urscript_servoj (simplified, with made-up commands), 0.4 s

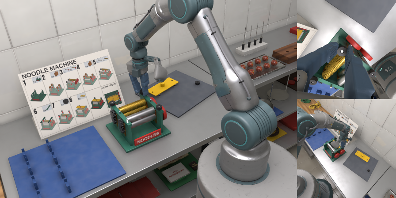R joints 5 34 98 -2 53 -107, 576 -56 143, -8 -3 -100, -97 -23 9, 23. Torso joints 233. Base. Camera -326 705 928, 62 -54 -57, -68 -73 -5
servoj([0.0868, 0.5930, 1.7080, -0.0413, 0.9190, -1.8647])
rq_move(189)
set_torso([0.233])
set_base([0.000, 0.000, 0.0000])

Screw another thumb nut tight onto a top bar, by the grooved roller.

servoj([0.0994, 0.5911, 1.7095, 0.0466, 0.9133, -1.0722])
rq_move(254)
set_base([0.000, 0.000, 0.0004])
